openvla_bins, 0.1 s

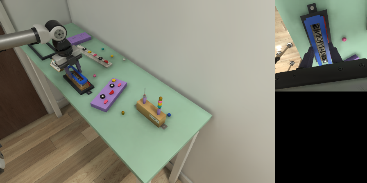R -299 -89 875, 7 65 76, 72 -56 41, 41. Base. Camera 629, 1 -70 -71

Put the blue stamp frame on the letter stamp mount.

128 128 129 128 128 128 72 128 128 128
